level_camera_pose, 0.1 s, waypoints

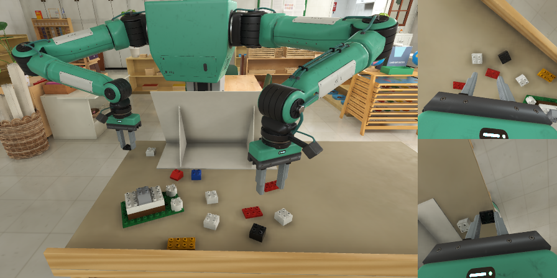R -307 421 795, 0 100 1, -98 0 21, 31. L 144 365 470, 0 100 0, -93 0 -36, 46. Base. Camera 1211, -1 45 89, 100 1 0
R423605449500600501402500521031 L536591367500600500407500464046 B500500500

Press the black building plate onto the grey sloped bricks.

R426600426500600500401500512017 L536591367500600500406500465046
